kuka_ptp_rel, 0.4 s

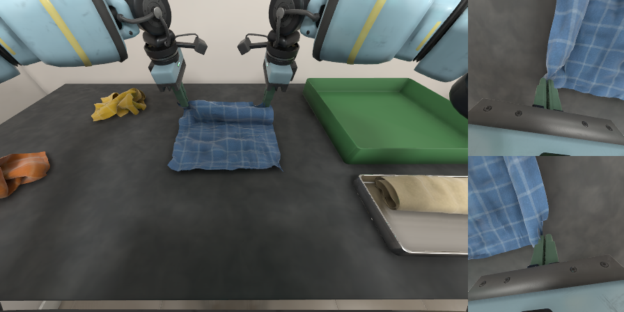R joints 147 15 -102 63 -75 83 -43, 676 -96 71, 16 7 -98, 99 -1 16, 2. L joints 147 23 -101 68 -76 83 -46, 678 149 72, 17 -7 -98, -99 -1 -17, 2. Torso joints 218. Base. Head 0 49. Camera 249 0 313, 66 0 -75, 0 -100 0

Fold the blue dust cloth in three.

R: PTP_REL {A1 3.59, A2 7.66, A3 -1.59, A4 21.34, A5 -7.25, A6 -6.53, A7 13.46}
R: GRIP(0.0)
L: PTP_REL {A1 3.00, A2 8.52, A3 -1.07, A4 21.17, A5 -7.34, A6 -6.29, A7 12.57}
L: GRIP(0.0)
